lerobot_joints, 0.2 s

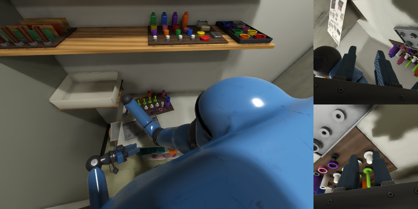R joints -6 21 86 -14 -98 53, 595 -216 937, 17 -22 -96, 77 64 -1, 27. L joints -15 -12 113 68 -90 -46, 311 -59 998, -17 -92 -36, 87 3 -50, 36. Torso joints 754. Base. Head -38 52. Camera 88 -45 1673, 48 -38 -79, -62 -78 0
{"right_j1.pos": -5.7, "right_j2.pos": 21.0, "right_j3.pos": 86.1, "right_j4.pos": -13.7, "right_j5.pos": -97.9, "right_j6.pos": 53.0, "right_grip.pos": 29, "left_j1.pos": -14.8, "left_j2.pos": -12.1, "left_j3.pos": 112.9, "left_j4.pos": 68.3, "left_j5.pos": -90.3, "left_j6.pos": -46.0, "left_grip.pos": 38, "t1.pos": 754.1, "forward.pos": 0.0, "left.pos": 0.0, "turn_left.pos": 0.0, "pan.pos": -38.3, "tilt.pos": 52.3}

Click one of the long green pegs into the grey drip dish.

{"right_j1.pos": -5.7, "right_j2.pos": 20.9, "right_j3.pos": 86.2, "right_j4.pos": -13.7, "right_j5.pos": -97.9, "right_j6.pos": 53.0, "right_grip.pos": 29, "left_j1.pos": -14.9, "left_j2.pos": -12.1, "left_j3.pos": 113.0, "left_j4.pos": 68.3, "left_j5.pos": -90.2, "left_j6.pos": -46.0, "left_grip.pos": 38, "t1.pos": 754.1, "forward.pos": 29.6, "left.pos": 28.7, "turn_left.pos": -4.6, "pan.pos": -38.3, "tilt.pos": 52.3}
